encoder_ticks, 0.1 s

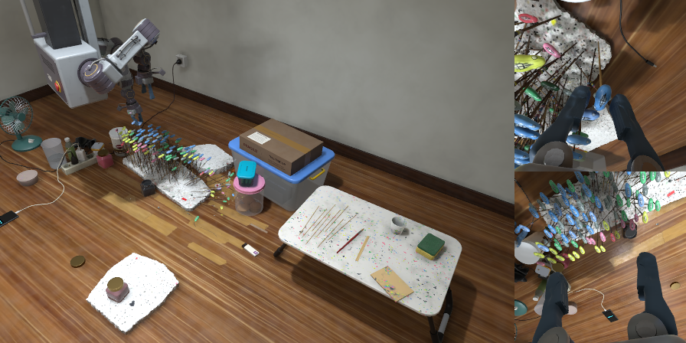R joints 122 -2 61 107 53 -22 18, 312 -6 492, 0 0 -100, 0 -100 0, 72. L joints 82 2 -15 82 -24 8 -62, 341 259 210, 13 -14 -98, 87 49 4, 22. Torso joints 40. Base. Camera -386 -1649 1306, 52 61 -60, 77 -64 2
3432,2028,2748,3264,2653,1795,2252,72,2982,2076,1876,2986,1779,2135,1340,22,40,0,0,2048

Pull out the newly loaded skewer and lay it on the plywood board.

3432,2028,2748,3264,2653,1795,2252,72,2943,2158,1870,2948,1642,2158,1256,22,40,0,0,2048
